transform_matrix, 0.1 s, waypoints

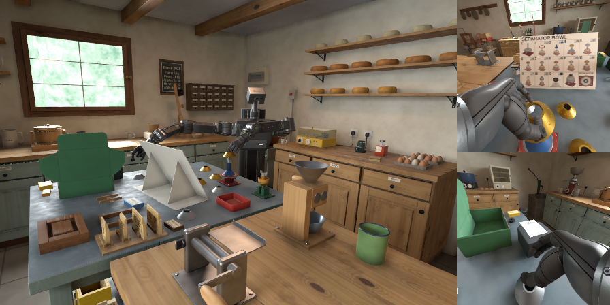R 551 -730 121, 58 -9 -81, -15 -99 0, 37, tips 13 14 104, 20 64 105, 5 65 106, -9 33 56, -18 33 50. L 607 -171 189, -18 -56 -81, -95 31 0, 18, tips 13 -18 91, 14 -60 92, 5 -37 56, -8 -35 50, -18 -34 45. Base. Camera 2095 -114 491, -98 -4 -20, -4 100 2
right matrix: 0.802 -0.146 0.579 0.551 -0.118 -0.989 -0.086 -0.730 0.586 0.001 -0.810 0.121; gripper: 0.037; thumb: 0.013 0.014 0.104; index: 0.020 0.064 0.105; middle: 0.005 0.065 0.106; ring: -0.009 0.033 0.056; little: -0.018 0.033 0.050
left matrix: -0.251 -0.950 -0.184 0.607 -0.769 0.312 -0.559 -0.171 0.588 0.001 -0.809 0.189; gripper: 0.018; thumb: 0.013 -0.018 0.091; index: 0.014 -0.060 0.092; middle: 0.005 -0.037 0.056; ring: -0.008 -0.035 0.050; little: -0.018 -0.034 0.045
base: 0.000 0.000 0.000

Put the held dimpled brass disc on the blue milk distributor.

right matrix: 0.803 -0.142 0.579 0.552 -0.113 -0.990 -0.086 -0.730 0.585 0.004 -0.811 0.121; gripper: 0.038
left matrix: -0.243 -0.953 -0.178 0.607 -0.772 0.301 -0.560 -0.171 0.588 0.001 -0.809 0.149; gripper: 0.014; thumb: 0.013 -0.020 0.090; index: 0.014 -0.056 0.090; ring: -0.008 -0.035 0.049; little: -0.017 -0.034 0.045
base: 0.000 0.000 -0.001
